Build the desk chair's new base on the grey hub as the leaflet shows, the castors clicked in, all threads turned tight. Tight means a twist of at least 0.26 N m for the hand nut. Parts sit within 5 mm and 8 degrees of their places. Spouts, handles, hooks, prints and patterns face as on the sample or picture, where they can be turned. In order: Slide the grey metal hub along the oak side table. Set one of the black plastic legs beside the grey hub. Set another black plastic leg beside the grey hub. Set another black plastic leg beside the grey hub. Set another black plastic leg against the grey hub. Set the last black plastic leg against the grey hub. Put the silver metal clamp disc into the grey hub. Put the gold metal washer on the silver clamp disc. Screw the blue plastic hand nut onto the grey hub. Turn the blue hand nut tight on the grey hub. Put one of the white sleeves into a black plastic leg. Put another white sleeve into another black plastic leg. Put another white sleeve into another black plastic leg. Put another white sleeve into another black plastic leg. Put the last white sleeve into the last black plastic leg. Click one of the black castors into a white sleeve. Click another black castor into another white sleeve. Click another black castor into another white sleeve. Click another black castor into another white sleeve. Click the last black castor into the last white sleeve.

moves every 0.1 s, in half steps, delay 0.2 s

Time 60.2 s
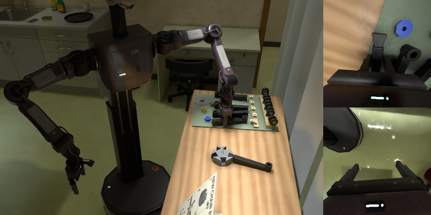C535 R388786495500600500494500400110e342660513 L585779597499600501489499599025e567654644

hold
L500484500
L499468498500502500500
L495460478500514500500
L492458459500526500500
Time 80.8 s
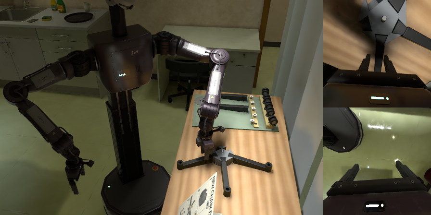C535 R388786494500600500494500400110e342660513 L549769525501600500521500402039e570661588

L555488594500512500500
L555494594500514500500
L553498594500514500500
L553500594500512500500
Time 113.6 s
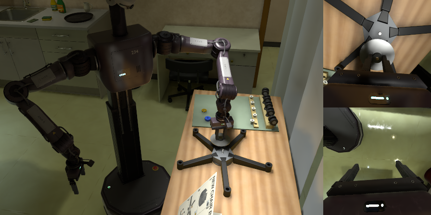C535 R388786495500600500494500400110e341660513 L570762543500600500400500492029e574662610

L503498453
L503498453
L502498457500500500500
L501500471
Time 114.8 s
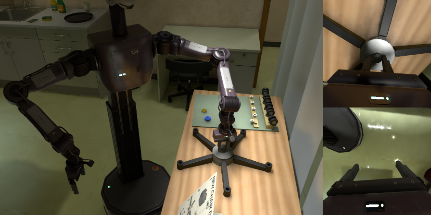C535 R388786495500600500494500400110e341660513 L571770527500600500400500492029e570668594

hold
hold
L499500504500500500517
hold
hold
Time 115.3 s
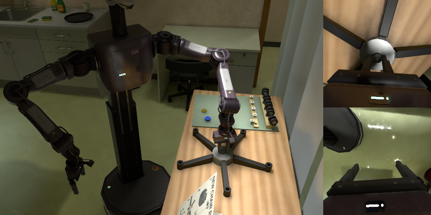C535 R388786495500600500494500400110e341660513 L571771527500600500400500492029e570668594

L500500502
hold
hold
hold
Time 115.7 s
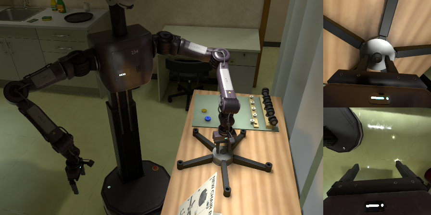C535 R388786495500600500494500400110e341660513 L571771528500600501400500492046e570669594

hold
L499484504
L497470512
L495468546500502500500
L490478582500506500500
L488488604500508500500
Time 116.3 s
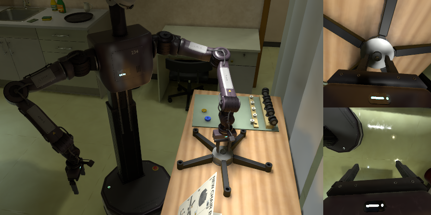C535 R388786494500600500494500400110e341660513 L571767529500600500400500493046e572666599

L487494612500506500500
L486498614500506500500
L487500610500506502500
L487500610500506502500
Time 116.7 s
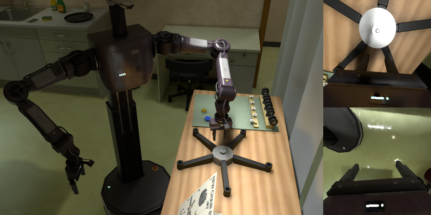C535 R388786495500600500494500400110e341660513 L569765552501600500400501497046e573661621

L487500610500508500500
L487500612500508500500
L487500612500506500500
L487502612500506500500e460460579
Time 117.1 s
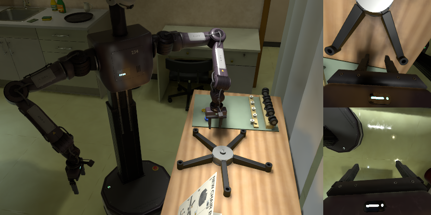C535 R388786495500600500494500400110e342660513 L566765576501600500400501503046e568654641

L487504610500506500500e453462575
L485506610500506500500
L487506610500506500500
L487504608500506500500
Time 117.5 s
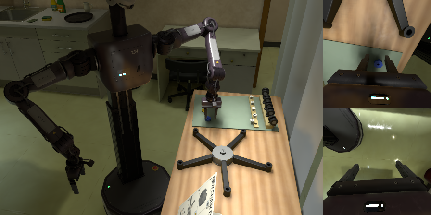C535 R388786495500600500494500400110e342660513 L564766601501600500400501508046e558645658

L487504602500506500500
L488504588500506500500e463468526
L493502570500504500500e468476523
L494500548500504500500e481484512
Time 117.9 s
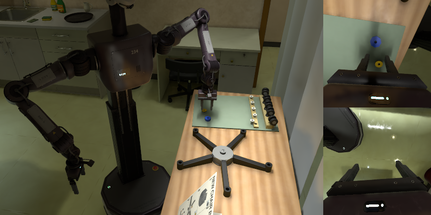C535 R388786495500600500494500400110e342660513 L561767624500600500401500512046e548635666

L495500528e491492504
L499500514e495498503
hold
L500500502
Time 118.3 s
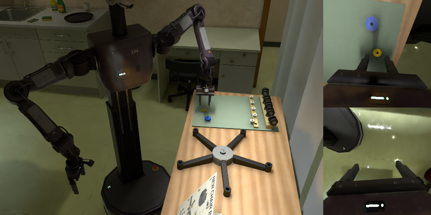C535 R388786495500600500494500400110e342660513 L560768632500600500401500515046e545633668

hold
hold
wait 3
L498510500
L498522500
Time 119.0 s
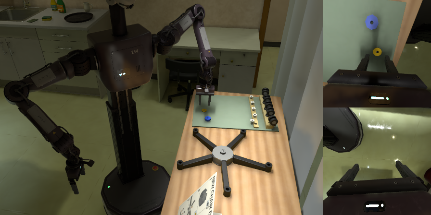C535 R388786495500600500494500400110e342660513 L561768633500600500401500515046e545633668

L500536502
L500546502
L500540502
L498526501
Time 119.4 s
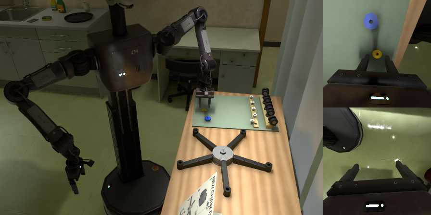C535 R388786495500600500494500400110e342660513 L561775633500600500401500515046e551638664

L498512501
hold
hold
L500498502500500500460
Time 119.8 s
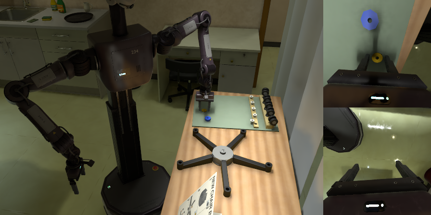C535 R388786495500600500494500400110e342660513 L560779632500600500401500515046e554640662

L500498502500500500460
L500498502500500500460
hold
L498500501
L498500501500500500464
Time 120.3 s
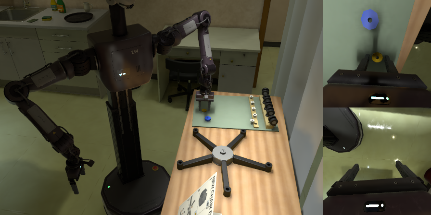C535 R388786495500600500494500400110e342660513 L561779633500600500401500515036e553640662

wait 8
L498502500
hold
hold
hold
L500490498
L501476488500498500500e484492515
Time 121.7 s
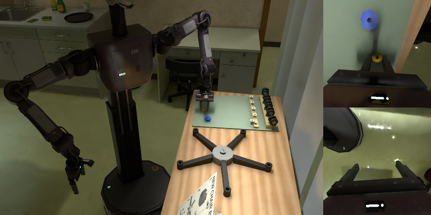C535 R388786495500600500494500400110e342660513 L560779633500600500401500515031e553640662

L504468460500496500500e489500510
L507466430500494500500e505510497
L508468409500494500500e521520483
L511474400500492500500e532526473
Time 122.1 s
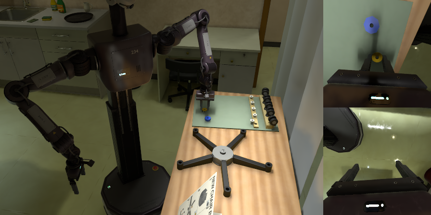C535 R388786495500600500494500400110e342660513 L561774626500600500401500513031e552640664

L511478398500492500500e538536462
L511478400500492500500
L510478402500492500500
L511480400500494500500
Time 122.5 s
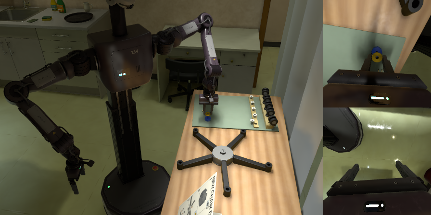C535 R388786495500600500494500400110e342660513 L563768604500600500400500507031e560647656

L511486398500494500500
L509490397500492500500
L510492395500492500500
L511496398500492500500
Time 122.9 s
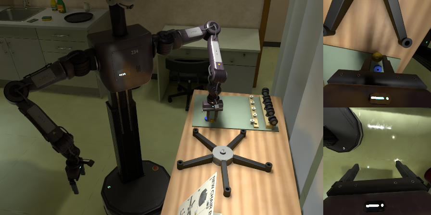C535 R388786495500600500494500400110e342660513 L566764582500600500400500501031e568654641

L511498398498494500500e523522407
L511498398499494498500
L512498402499492498500
L509500407500492500500
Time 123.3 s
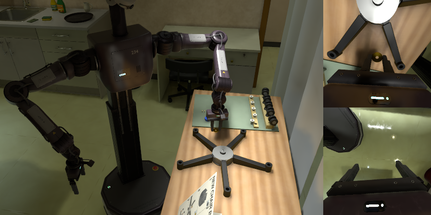C535 R388786495500600500494500400110e342660513 L568764558500600500400500496031e573660621

L507498423500494500500
L507496440
L506498460498498500500
L502498476
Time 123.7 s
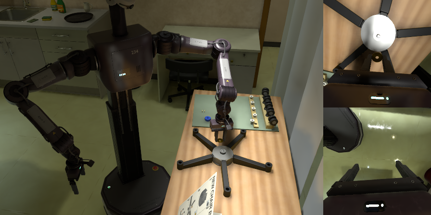C535 R388786494500600500494500400110e341660513 L570764539500600501400500491031e573663605

hold
L500498500
L501500502
hold
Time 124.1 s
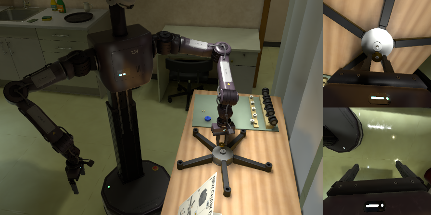C535 R388786495500600500494500400110e341660513 L570764534500600500400500490031e573664602

hold
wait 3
L499498504
hold
hold
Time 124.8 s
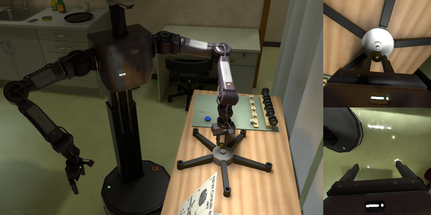C535 R388786495500600500494500400110e341660513 L571764534500600500400500490031e573664602

L500498502
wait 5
L502498490
L503498478500498500500
L503500472
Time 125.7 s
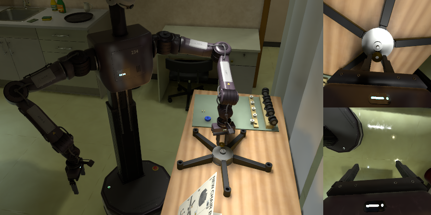C535 R388786495500600500494500400110e341660513 L571764534500600500400500490031e573664601

L502502474
L500502484
L500504492
L500510498
